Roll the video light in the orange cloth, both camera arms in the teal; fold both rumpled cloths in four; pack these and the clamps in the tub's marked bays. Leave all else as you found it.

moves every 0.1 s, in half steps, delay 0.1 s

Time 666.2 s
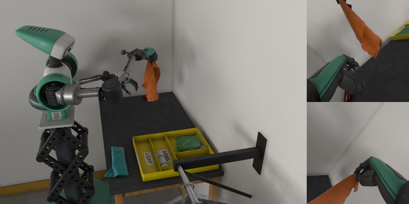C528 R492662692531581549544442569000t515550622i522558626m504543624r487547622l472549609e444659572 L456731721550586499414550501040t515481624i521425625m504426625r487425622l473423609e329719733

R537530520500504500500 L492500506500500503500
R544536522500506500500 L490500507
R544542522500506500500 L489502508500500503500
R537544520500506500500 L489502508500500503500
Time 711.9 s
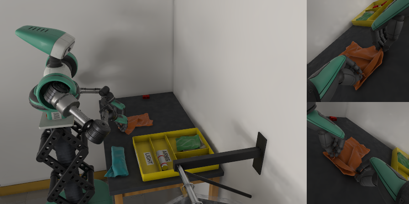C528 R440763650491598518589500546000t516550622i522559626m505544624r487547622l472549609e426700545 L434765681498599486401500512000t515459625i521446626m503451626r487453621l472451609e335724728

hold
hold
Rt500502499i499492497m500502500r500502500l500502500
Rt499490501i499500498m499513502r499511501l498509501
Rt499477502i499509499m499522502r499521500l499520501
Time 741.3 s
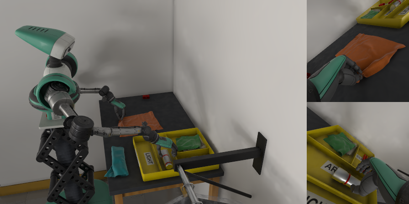C528 R511755568511599502597489520047t515515624i521578625m504577625r488579622l473580609e413680521 L435765684500599484400501505000t515458625i521446626m503451626r487453621l472451609e333725727

hold
hold
hold
R500502500
R500506500500502500500
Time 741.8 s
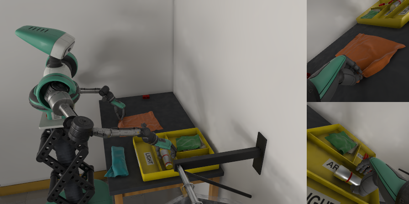C528 R510757568510599502597489520047t515515624i521578625m504577625r488579622l473580609e413681521 L435765684500599484400501505000t515458625i521446626m503451626r487453621l472451609e333725727

R499510498
R500512500
R500512500
R498512501
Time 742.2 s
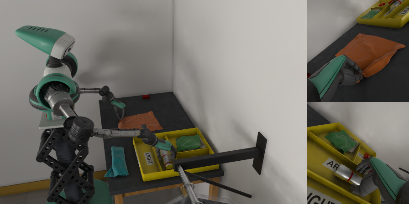C528 R510759568510599502598489519047t515515624i521578625m504577625r488579622l473580609e413682521 L435765684500599484400501505000t515458625i521445626m503451626r487453621l472451609e333725727

R499512498
R500512500
R500512500
R500510500
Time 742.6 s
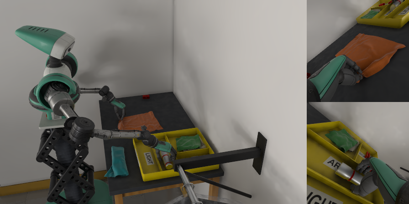C528 R510761568510599502598489519047t515515624i521578625m504577625r488579622l473580609e413683522 L435765684500599484400501505000t515458625i521446626m503451626r487453621l472451609e333725727

R500508500
R500508500
R499508498
Rt500499500
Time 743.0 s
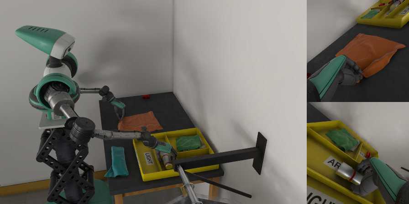C528 R510763568510599502598489519046t515517624i521578625m504577625r488579622l473580609e414683523 L435765684500599484400501505000t515458625i521446626m503451626r487453621l472451609e333725727

R497504500
Rm500501500
Rt500498500
Rt500497500
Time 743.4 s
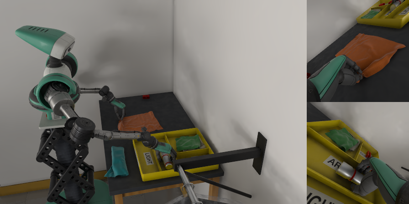C528 R510763568510599502598490519045t515517624i521578625m504577625r488579622l473580609e414684523 L435765684500599484400501505000t515458625i521446626m503451626r487453621l472451609e333725727

hold
Rt500503500i500497500m500497500r500496500l500496500
Rt500505500i500495500m500496500r500495500l500495500
R502500499i500495500m500495500r500495500l500495500
Rt500499500i500495500m500501500r500494500l500495500
Rt500505499i500498500m500499500r500499500
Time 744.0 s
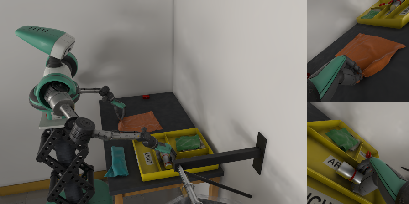C528 R510763568510599502598489519041t515519625i521575625m504575625r488575622l473576609e414684523 L435765684500599484400501505000t515458625i521446626m503451626r487453621l472451609e333725727

Rt501514497i500495499m500498499r500498499
Rt501522495i500492498m500495499r500497499
Ri500491498r500497499
Rt501521496i500489498m500494499l500498500
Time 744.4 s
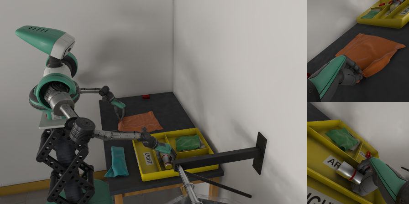C528 R510763568510599502598489519038t516520624i521574625m504574625r487574622l473572609e414684523 L435765684500599484400501505000t515458625i521445626m503451626r487453621l472451609e333725727

Rt500520496
R498500501l500499500
R498502501
hold
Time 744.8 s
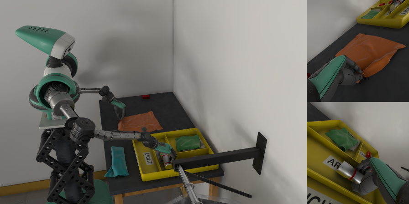C528 R510763568511599502598489519038t516521624i521574625m504574625r487574622l473570609e414684523 L435765684500599484400501505000t515458625i521445626m503451626r487453621l472451609e333725727

R500502500
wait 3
R500498500
R500496500
R500492500
R500486500
R500480500
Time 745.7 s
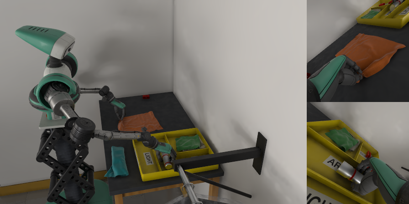C528 R510763568510599502598490519038t516521624i521574625m504574625r487574622l473570609e414684523 L435765684500599484400501505000t515458625i521445626m503451626r487453621l472451609e333725727

R500478500
R500476500
R500478500
R500484500t499520495i499489498
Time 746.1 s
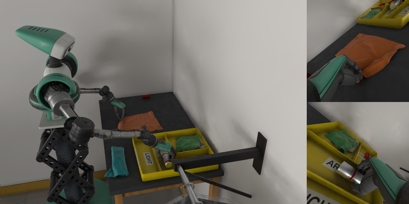C528 R510760568510599502598489519038t516521624i521573626m504574625r487574622l473570609e413682522 L435765684500599484400501505000t515458625i521446626m503451626r487453621l472451609e333725727

hold
hold
hold
R497484512
R494468525500500503500 L498500501500500497500
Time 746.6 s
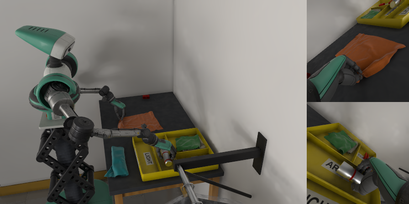C528 R510758568510599502598489519038t515521624i521573626m504574625r487574622l472570609e413682521 L435765684500599484400501505000t515458625i521446626m503451626r487453621l472451609e333725727

R492456539 L498500501499500496500
R490456547500498503500e511486504 L498500501499500496500
R489466558500498503500 L498498501499500496500
R487480562499498506500 L498500501501500494500
